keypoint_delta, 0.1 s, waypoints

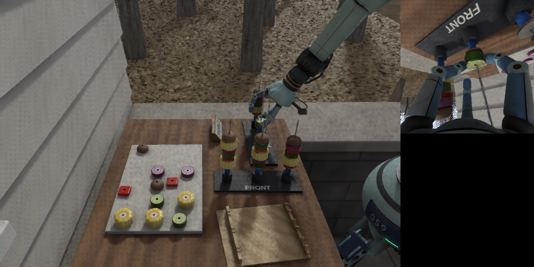R 204 559 909, -51 85 12, -78 -40 -49, 44, tips 0 -9 147, 37 22 146, -33 19 147. Base. Camera 656, -1 57 82, 100 1 0

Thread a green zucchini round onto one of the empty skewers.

R501501499488493494512505508t500502499i496498500m500500500 B501500500
